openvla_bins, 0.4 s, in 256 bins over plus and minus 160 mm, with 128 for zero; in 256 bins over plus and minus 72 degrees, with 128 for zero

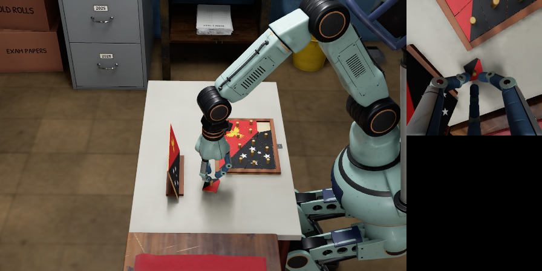R 24 110 1588, -2 76 66, 50 58 -65, 17, tips 0 -17 146, 15 8 146, -14 8 146. Base. Camera 1178, 1 -75 -66

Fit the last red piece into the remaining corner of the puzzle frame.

128 141 140 128 128 128 32 128 128 128 128 128 128 128 128 128 128 128 128
